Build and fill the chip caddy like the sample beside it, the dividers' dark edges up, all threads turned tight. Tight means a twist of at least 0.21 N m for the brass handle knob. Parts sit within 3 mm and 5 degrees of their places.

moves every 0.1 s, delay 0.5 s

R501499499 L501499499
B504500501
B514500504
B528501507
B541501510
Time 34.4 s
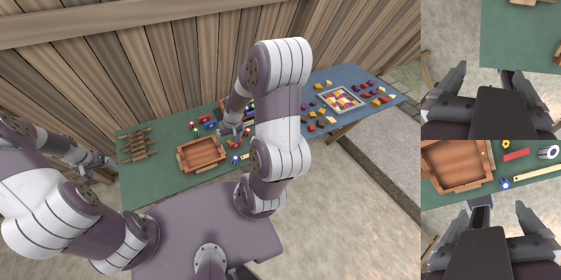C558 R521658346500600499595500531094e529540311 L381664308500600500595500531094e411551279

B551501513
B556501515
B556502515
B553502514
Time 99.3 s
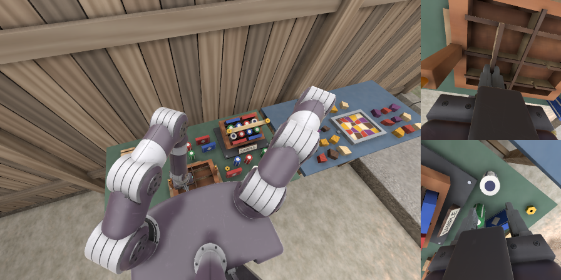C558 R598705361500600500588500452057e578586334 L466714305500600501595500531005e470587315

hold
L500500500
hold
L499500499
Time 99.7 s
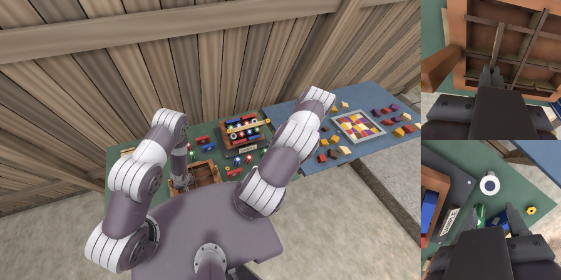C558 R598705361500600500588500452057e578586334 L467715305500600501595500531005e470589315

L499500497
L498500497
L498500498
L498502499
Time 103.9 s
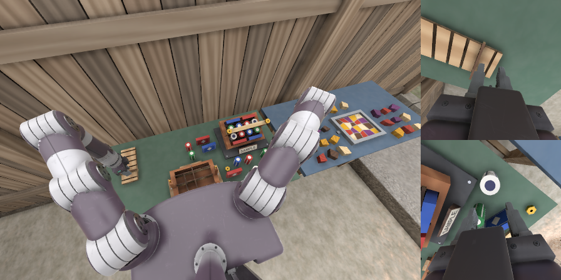C558 R599705361500600500588500452057e579586334 L383704323501600500549499413026e399580304

hold
L500500499
hold
hold
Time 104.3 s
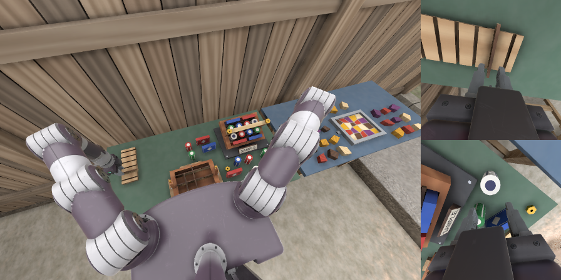C558 R599705361500600500588500452057e579586334 L371712325501600499531499405026e392592302

hold
L500500499
hold
hold
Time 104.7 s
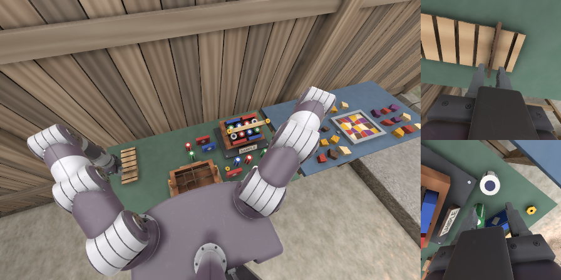C558 R599705361500600500588500452057e579586334 L371712325500600500531500405026e392593302

hold
L500503499
L500508499501500500500
L500515499
L499518499
L499514499
L500508499
hold
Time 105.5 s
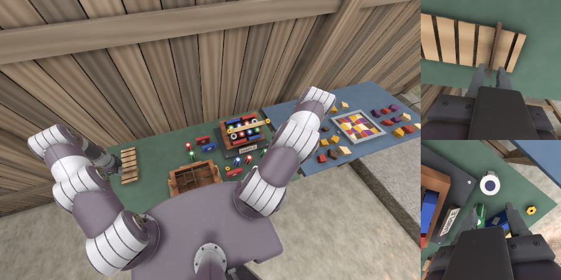C558 R599705361500600500588500452057e579586334 L371713325500600500531500405026e392593303

hold
hold
L500500499500500500474
hold
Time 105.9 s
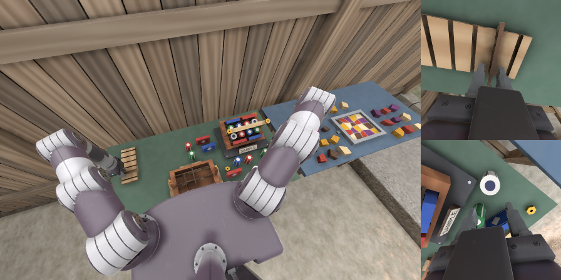C558 R599705361500600500588500452057e579586334 L371720325500600500531500405026e391599303

hold
hold
hold
hold
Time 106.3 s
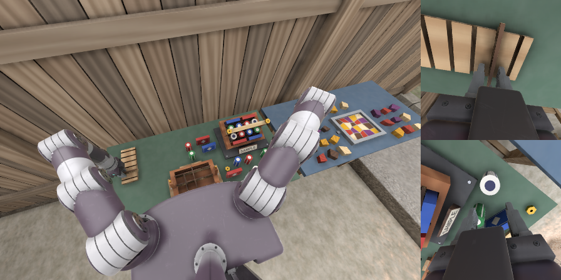C558 R599705361500600500588500452057e579586334 L371720325500600500531500405026e391600303

R503498503500494500500 L500492499
R507497508500487500500 L500482499
R513498515500479500500 L502470499500499500500
R516499519500473500500 L506463499500498500500
R514504515500477500500 L519469501499493500500
R509507510501485499500 L534481502499488499500
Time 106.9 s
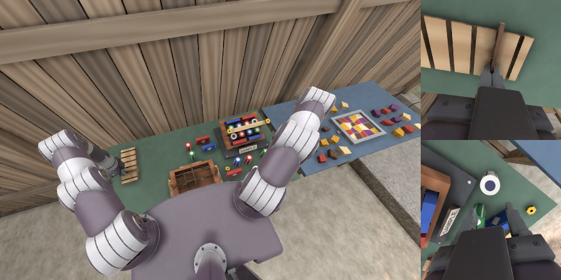C558 R599705361500600500588500452057e579586334 L371721325500600500531500405005e391600303

R504506504501493499500 L547491502499483499500
L552494503500481500500
R500499499 L555495502500480500500
R500499499500500500500 L556495501500480499500
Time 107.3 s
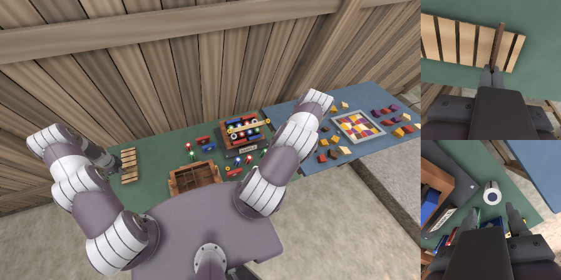C558 R603705367500600499598500478057e580589335 L372710325499600501532501405005e393590302

L556496500500479499500
L556496499500479499500
L556496497500480499500
L556495496500479500500
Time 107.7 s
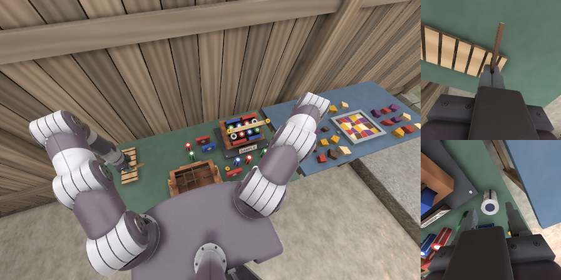C558 R606707370500600500600500492057e581593336 L389704327499600500552500415005e403582307

R499498498 L556495495500479500500
L555495495500479500500
L554496493500480500500
L554496493500480500500
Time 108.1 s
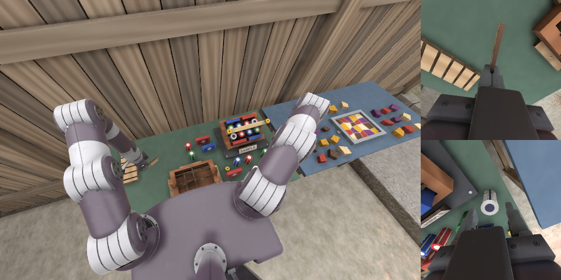C558 R606707370500600500600500492057e581593336 L412703328499600500575500434005e418577313

L555497492500479499500
L555498490500479499500
L555498489500479499500
L555498488500479499500
